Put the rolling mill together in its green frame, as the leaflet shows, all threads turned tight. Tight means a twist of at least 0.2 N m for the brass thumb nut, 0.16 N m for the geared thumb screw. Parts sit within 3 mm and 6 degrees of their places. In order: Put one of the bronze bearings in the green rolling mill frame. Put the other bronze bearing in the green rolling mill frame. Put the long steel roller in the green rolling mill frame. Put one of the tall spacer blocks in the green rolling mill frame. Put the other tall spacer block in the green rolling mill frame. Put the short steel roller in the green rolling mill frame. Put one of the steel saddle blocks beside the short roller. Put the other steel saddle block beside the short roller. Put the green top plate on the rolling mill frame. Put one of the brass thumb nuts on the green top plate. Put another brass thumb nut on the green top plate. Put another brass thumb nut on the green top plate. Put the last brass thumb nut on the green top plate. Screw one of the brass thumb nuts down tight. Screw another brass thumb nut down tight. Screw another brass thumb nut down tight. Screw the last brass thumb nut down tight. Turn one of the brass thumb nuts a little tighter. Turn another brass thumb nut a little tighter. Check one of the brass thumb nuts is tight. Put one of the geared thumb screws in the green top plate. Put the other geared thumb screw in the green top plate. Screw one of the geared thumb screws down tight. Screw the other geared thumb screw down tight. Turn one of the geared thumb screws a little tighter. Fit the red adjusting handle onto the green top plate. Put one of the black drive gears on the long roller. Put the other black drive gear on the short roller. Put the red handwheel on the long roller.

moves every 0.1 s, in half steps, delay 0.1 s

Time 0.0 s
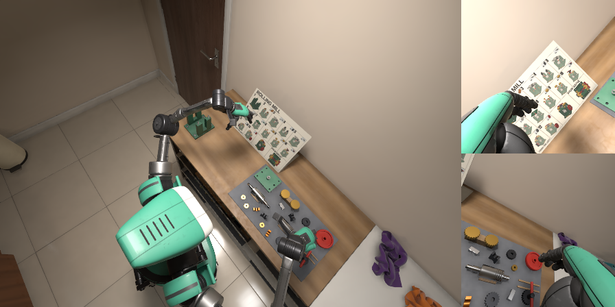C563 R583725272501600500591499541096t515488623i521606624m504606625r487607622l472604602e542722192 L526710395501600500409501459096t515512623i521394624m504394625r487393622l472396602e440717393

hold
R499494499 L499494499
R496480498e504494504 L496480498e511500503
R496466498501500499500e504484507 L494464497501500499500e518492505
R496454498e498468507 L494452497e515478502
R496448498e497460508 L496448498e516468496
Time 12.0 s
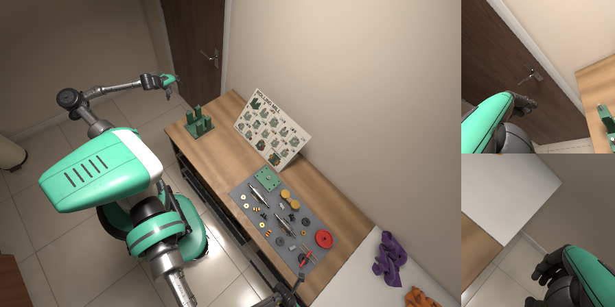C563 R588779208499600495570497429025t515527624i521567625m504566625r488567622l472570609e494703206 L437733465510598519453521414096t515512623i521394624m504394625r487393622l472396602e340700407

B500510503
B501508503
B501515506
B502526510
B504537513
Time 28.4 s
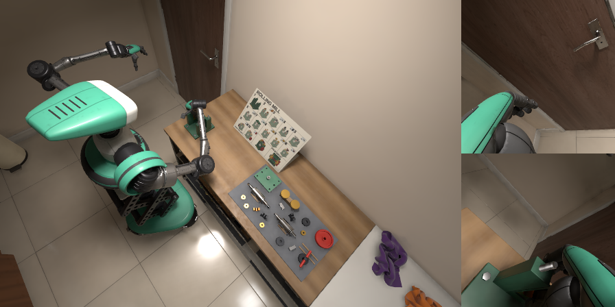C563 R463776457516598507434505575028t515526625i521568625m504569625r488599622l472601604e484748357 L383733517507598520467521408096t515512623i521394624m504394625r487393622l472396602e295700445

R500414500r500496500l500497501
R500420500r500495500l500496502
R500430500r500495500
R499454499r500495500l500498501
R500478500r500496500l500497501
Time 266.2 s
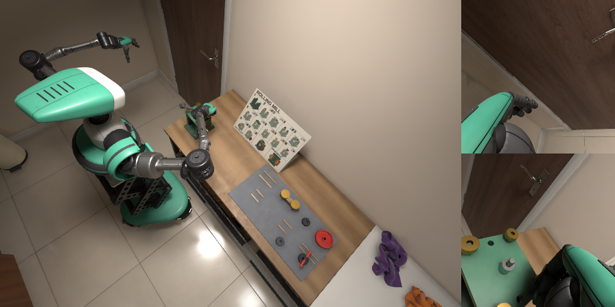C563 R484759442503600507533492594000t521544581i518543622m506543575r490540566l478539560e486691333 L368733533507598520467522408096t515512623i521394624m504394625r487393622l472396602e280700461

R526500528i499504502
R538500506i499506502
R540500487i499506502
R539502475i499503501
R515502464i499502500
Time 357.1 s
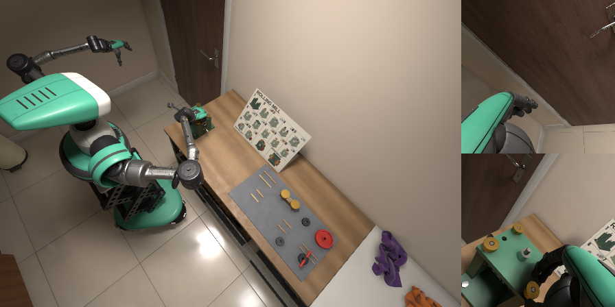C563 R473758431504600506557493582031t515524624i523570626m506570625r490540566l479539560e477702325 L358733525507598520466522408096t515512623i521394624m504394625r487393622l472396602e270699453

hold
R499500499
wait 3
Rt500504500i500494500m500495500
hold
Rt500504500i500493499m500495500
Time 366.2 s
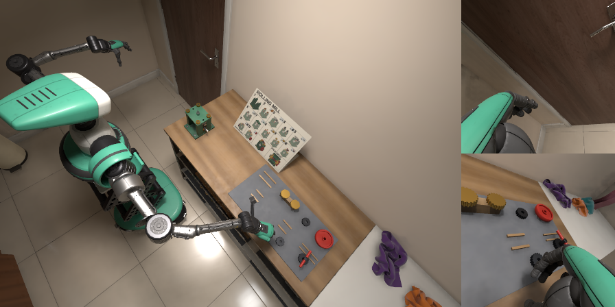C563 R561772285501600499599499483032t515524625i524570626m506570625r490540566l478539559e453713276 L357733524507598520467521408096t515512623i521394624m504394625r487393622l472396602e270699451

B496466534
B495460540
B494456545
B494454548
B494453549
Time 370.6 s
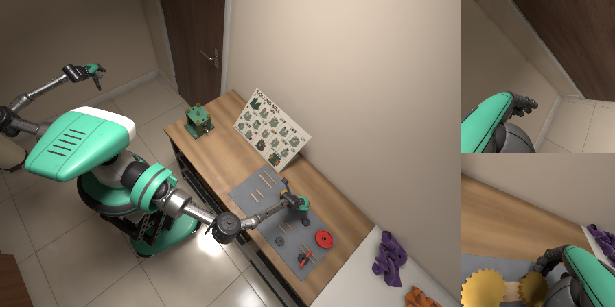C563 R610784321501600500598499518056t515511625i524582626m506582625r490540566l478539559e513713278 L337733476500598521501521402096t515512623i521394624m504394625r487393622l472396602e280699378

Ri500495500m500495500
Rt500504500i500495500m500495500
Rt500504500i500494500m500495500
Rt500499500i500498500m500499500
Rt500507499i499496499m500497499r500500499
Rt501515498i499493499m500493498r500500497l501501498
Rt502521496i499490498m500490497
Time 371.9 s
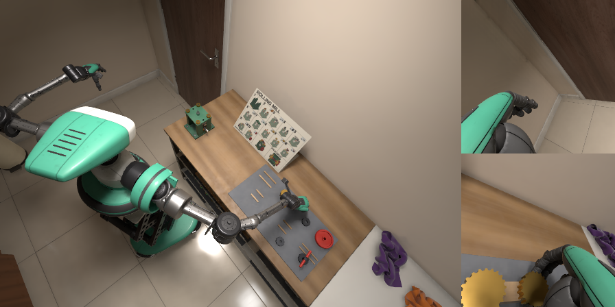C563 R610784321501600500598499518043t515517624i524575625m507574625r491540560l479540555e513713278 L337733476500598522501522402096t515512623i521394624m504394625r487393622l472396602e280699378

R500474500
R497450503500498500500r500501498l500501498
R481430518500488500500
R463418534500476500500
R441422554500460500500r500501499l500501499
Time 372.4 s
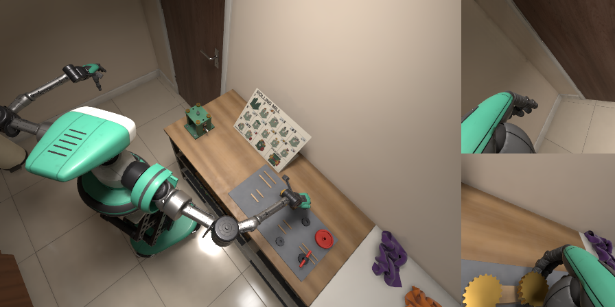C563 R607773323501600500597499523043t515517625i524575626m507574625r490541557l478541552e511713275 L338733475499598522501522402096t515512623i521394624m504394625r487393622l472396602e280699378

R425432567500448500500
R418438573500442503500e484508480
R418440576500442503500r499501499e490510490
R417440578501442501500
R417442578501440501500
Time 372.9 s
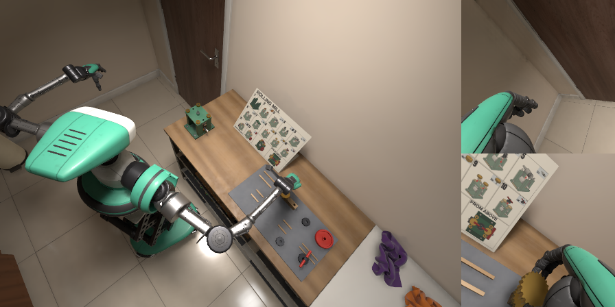C563 R588756341501600500576499565043t515517625i524575626m507574625r490542556l478542551e507714268 L337733475500598521501521402096t515512623i521394624m504394625r487393622l472396602e280700378

R414448578500438503500
R409456582500438503500
R408468583501436501500
R408480586501434501500
R406490584499434501500
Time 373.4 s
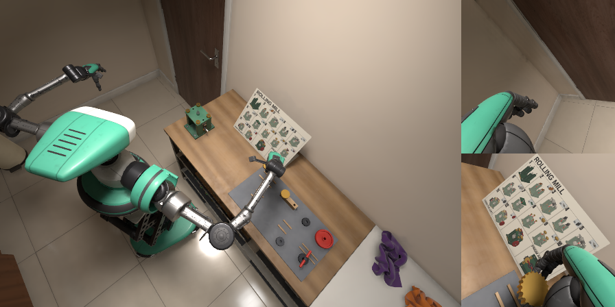C563 R565745361501600500529499596043t515517625i524575626m507574625r490543556l478542551e509712271 L337733476500598521501521402096t515512623i521394624m504394625r487393622l472396602e280699378

R405496586499434501500
R405498586501434501500
R405498586501436501500
R404500584500436503500
R405500586500434503500e524474582 Le500500500
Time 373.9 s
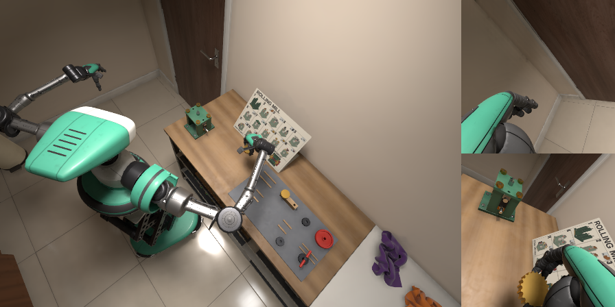C563 R540744384502600500470501595043t515517625i524575626m507574625r490543556l478542551e516708284 L337733476500598522501522402096t515512623i521394624m504394625r487393622l472396602e280699378

R406500584501436501500e519472591
R408496583501436501500e516476600
R406500581501436501500e507482611
R406498584501436501500e497484617
R408498583500436500500t500521495i499489498e487488627
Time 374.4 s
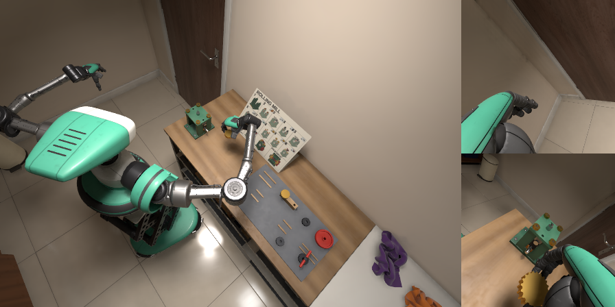C563 R515745406501600501421500561043t515517625i524575626m507574625r490543556l478542551e520702310 L337733476500598522501522402096t515512623i521394624m504394625r487393622l472396602e280699378

R406498581500436500500e474492631
R405498583500438500500e460496633
R406496581501438501500e444500634
R412502576500440500500e429504632
R421504571501446499500e419506616
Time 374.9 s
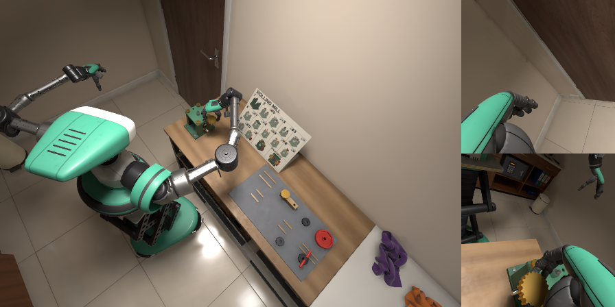C563 R491745428500600500400500507043t514517624i524575626m507574625r490543556l478542551e512701345 L337733476500598521501521402096t515512623i521394624m504394625r487393622l472396602e280699378

R444520549501464499500e436510581
R469532526501480499500e462512544
R490524507t502521496
hold
hold
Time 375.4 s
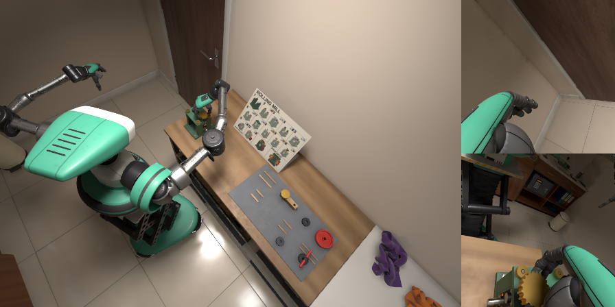C563 R480750438501600501402501483043t514517624i524575626m507574625r490543556l478542551e498703364 L337733476500598521501521402096t515512623i521394624m504394625r487393622l472396602e280699378

R500496500500500500500
hold
hold
hold
hold
hold
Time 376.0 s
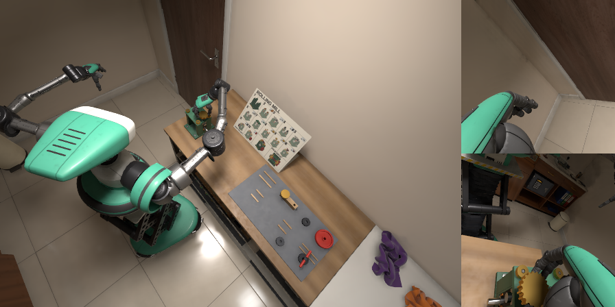C563 R480750438501600501402501483043t514517624i524575626m507574625r490543556l478542551e498703364 L337733476500598521501521402096t515512623i521394624m504394625r487393622l472396602e280699378

hold
Rt503521496m499490497
R500498497
hold
hold
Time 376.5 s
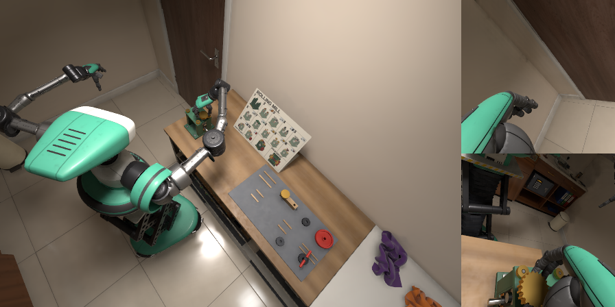C563 R480750437501600501401501483043t516517624i524575626m506574625r490543556l478542551e498703363 L337733476500598521501521402096t515512623i521394624m504394625r487393622l472396602e280699378

R499500501499500501500
R496504501498500504500
R496508501
R499508499
R499506499
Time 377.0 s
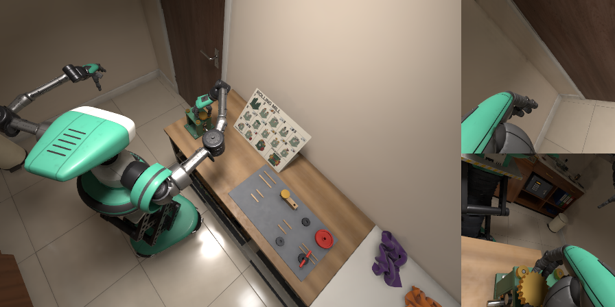C563 R480752438499600500402499483043t516517624i524575626m506574625r490543556l478542551e498704364 L337733476500598521501521402096t515512623i521394624m504394625r487393622l472396602e280699378

R501504499
R500504500
R500506500
R499506499
R499506499t500521496
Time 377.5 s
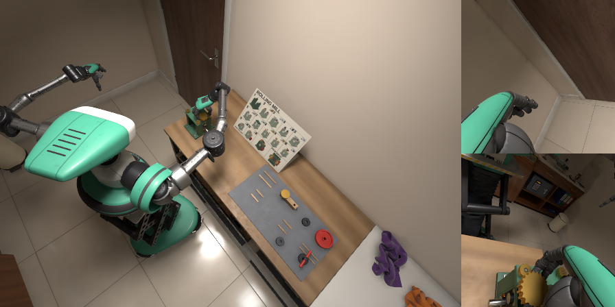C563 R480754438499600500402499483043t516517624i524575626m506574625r490543556l478542551e498705364 L337733476500598521501521402096t515512623i521394624m504394625r487393622l472396602e280699378

R500504500
R500502500
hold
hold
R501500499500542500500
R501498499503586500500e574488415
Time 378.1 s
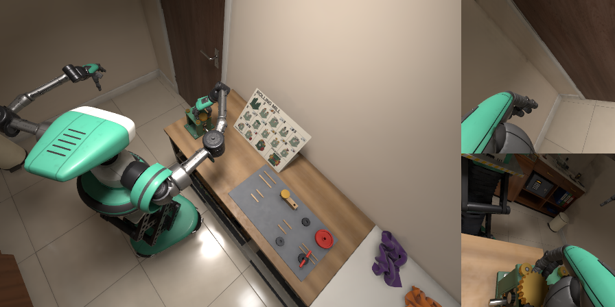C563 R480755438499600500401499486043t515517624i524575625m506574625r490543556l478542551e498706364 L337733476500598521501521402096t515512623i521394624m504394625r487393622l472396602e280699378

R503498497503604500500
R503498497501606501500e556474407
R501498499501604501500
R501498499504602502500e524444432 Le500500500
R501498499504592502500
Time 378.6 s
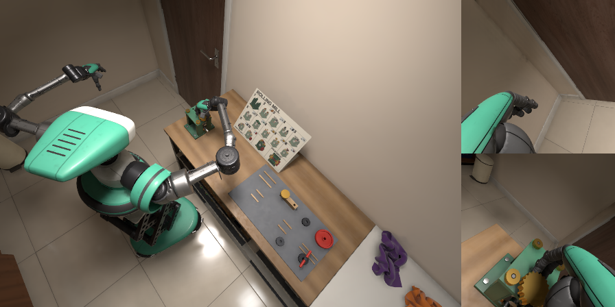C563 R480755438500600502430499571043t514517624i524575625m506575625r490543556l478542551e513700342 L337733476500598521501521402096t515512623i521394624m504394625r487393622l472396602e280699378

R500498497501580501500e491430476
R501498499501574501500t504521496m500489497
R501498499500572500500e477440502
R500498497501572499500e487476509
R500498497501576499500e492500518
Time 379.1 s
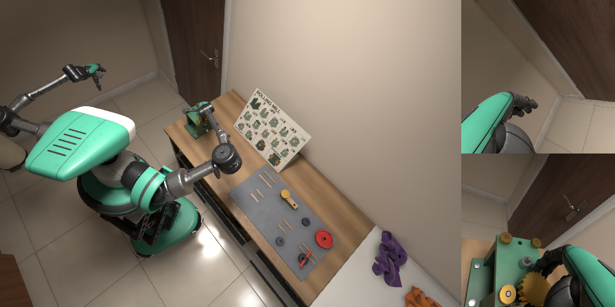C563 R480755437500600503494497600043t514517624i524575626m506575625r490543556l478542551e511684336 L337733476500598521501521402096t515512623i521394624m504394625r487393622l472396602e280699378

R500498497500588500500
R499498499499600499500
R499498499500606497500
R499498499500606497500e442486579
R500498500500606497500
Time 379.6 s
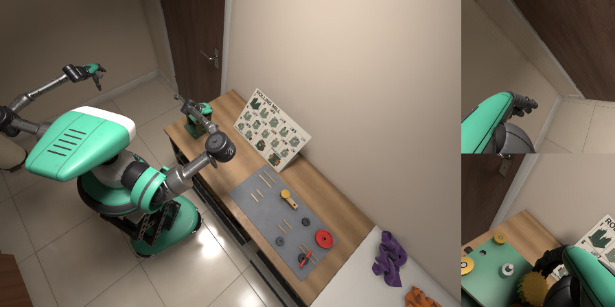C563 R480755437501600503572497569043t515518624i524576626m506575625r490543556l478542551e505681346 L337733476500598521501521402096t515512623i521394624m504394625r487393622l472396602e280699378

R500498500499606499500e433504578
R500498500499606499500
R500498500499598499500
R499498499499560499500
hold
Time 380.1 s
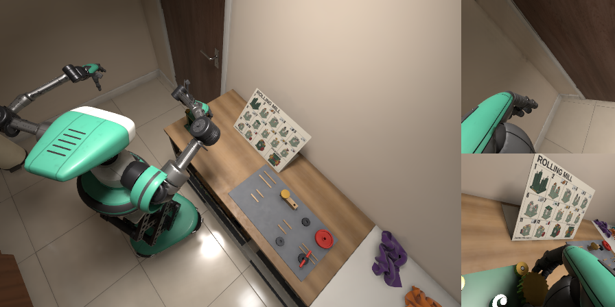C563 R480755437502600501599498486043t515517624i524575626m506575625r490543556l478542551e489684365 L337733476500598521501521402096t515512623i521394624m504394625r487393622l472396602e280699378

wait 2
R500500500t500514497i499491498m500492498
Rt500504500i500497500m500498500
Rt500499500i500501500m500501500
Rt500499500i500502500m500502500
Rt500499500i500502500m500502500
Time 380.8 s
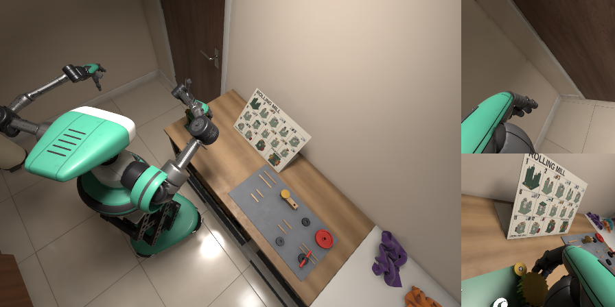C563 R480755437503600501599498483047t516515624i524577626m506577626r490543556l478542551e488685367 L337733476500598522501522402096t515512623i521394624m504394625r487393622l472396602e280699378

Rt500498500i500502500m500502500
Rt500494500i500506500m500506500r500499502l500499501
Rt500492500i499509500m500509500r500500504l500498503
Ri499507500r500499503l501498506
Rt500497500r500499506l500499504
Rl500500503
Rr500501503
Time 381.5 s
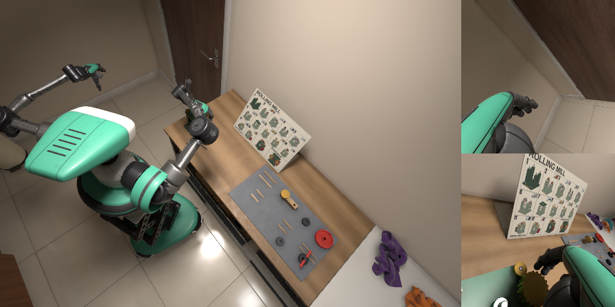C563 R480755437503600501599497483064t515507624i524586626m506586626r490541561l478540556e488685367 L337733476500598521501521402096t515512623i521394624m504394625r487393622l472396602e280699378

R500494500r500500502l501500502
R501474499
R510454490e505472482
R537454469500498500500r500499501l500499501e530468459
R561464446500496500500e552468435
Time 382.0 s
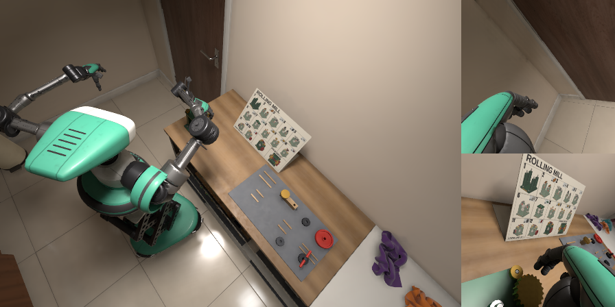C563 R481750437503600501599497483064t515507624i524586626m506586626r490541565l478540559e488682365 L337733476500598521501521402096t515512623i521394624m504394625r487393622l472396602e280700378

R580472431499494501500
R588476424499492501500r500500501
R589478423499492501500l501500500
R588478424499492501500e553494399
R588480424499494501500e545500398
